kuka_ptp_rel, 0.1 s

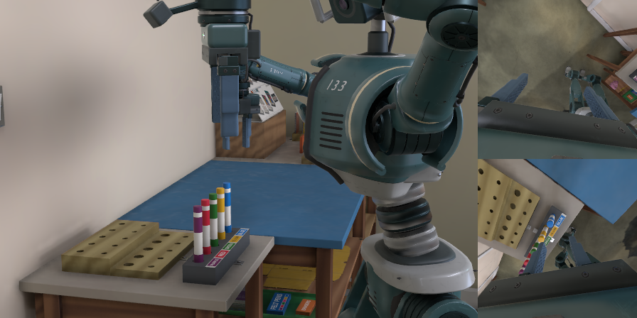R joints 113 108 -92 132 -81 109 -87, 245 -424 261, 0 0 -100, -92 -39 -1, 45. L joints -3 124 22 98 127 -101 19, 358 402 436, 0 0 -100, 0 -100 0, 110. Torso joints 427. Base. Camera 451 1312 563, -12 -97 -19, -99 12 -1

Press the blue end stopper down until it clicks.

R: PTP_REL {A1 -0.11, A2 -0.17, A3 0.11, A4 -0.09, A5 0.04, A6 0.07, A7 0.09}
R: GRIP(85.2)
L: PTP_REL {A1 0.02, A2 -0.04, A3 -0.02, A4 0.05, A5 -0.03, A6 0.02, A7 0.02}
